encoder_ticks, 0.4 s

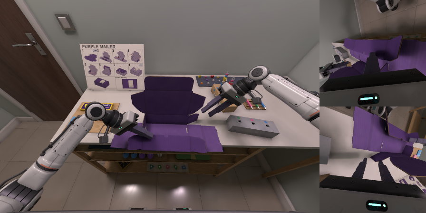R joints 60 48 -59 70 102 -83 15, 528 -251 860, -4 54 -84, 2 84 54, 45. L joints 21 29 -29 107 72 -81 39, 408 47 832, 1 -70 -72, 0 72 -70, 0. Torso joints 359. Base. Head 0 48. Camera 148 0 1327, 67 0 -74, 0 -100 0
2732,2595,1372,2847,3204,1104,2222,45,2287,2381,1719,3267,2870,1123,2492,0,359,0,0,2048,2049,2595

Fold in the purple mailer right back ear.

2719,2498,1351,2741,3226,1155,2176,0,2287,2381,1716,3262,2866,1121,2492,0,359,0,0,2048,2047,2594
